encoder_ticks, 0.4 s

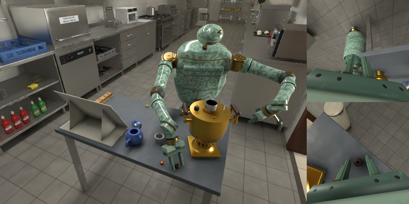R joints 79 16 -58 42 82 -70 3, 756 -181 19, 40 25 -88, 55 -84 1, 44. L joints 92 62 -89 99 147 -112 105, 433 299 87, -43 -27 -86, 54 -84 -1, 21. Torso joints 199. Base. Camera 1390 -265 788, -85 -6 -52, -7 100 0
2950,2235,1387,2526,2986,1255,2088,44,3092,2757,1039,3178,3722,769,3246,21,199,0,0,2048

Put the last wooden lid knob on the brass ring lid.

2950,2236,1387,2526,2986,1255,2087,0,3092,2757,1039,3178,3722,769,3245,21,199,0,0,2048
